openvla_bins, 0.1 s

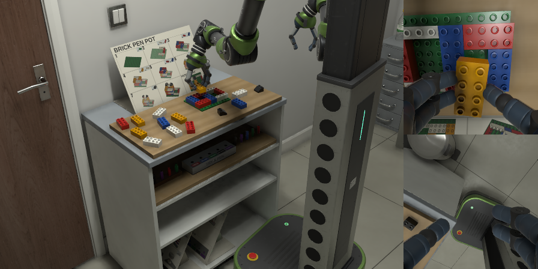R 444 -385 2026, 4 86 51, 98 7 -19, 46, tips 0 -32 145, 12 31 147, -12 31 147. L -12 -209 1978, 9 84 54, -85 34 -40, 25, tips 0 21 144, 12 -21 147, -12 -21 146. Base. Camera 930, -3 -86 -51

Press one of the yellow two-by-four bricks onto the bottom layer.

128 128 128 128 128 128 93 128 128 128 128 128 128 128 128 128 129 128 128 128 127 127 21 128 128 128 128 128 128 128 128 128 128 128 128
